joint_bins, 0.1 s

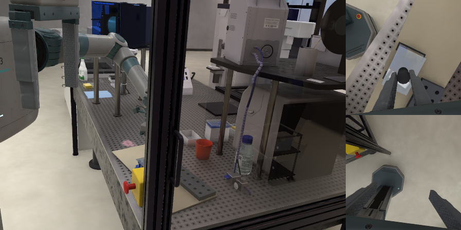R joints 126 50 -81 131 -48 101 -93, 358 -219 1446, 0 0 -100, 0 -100 0, 128. L joints 79 79 -115 117 70 -60 -150, 404 482 967, 0 0 -100, 24 97 0, 30. Torso joints 926. Base. Camera 623 -692 1597, -11 93 -34, 99 14 7

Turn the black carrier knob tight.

128 128 128 128 128 128 128 255 125 128 131 128 127 128 172 89 128 128 128 128
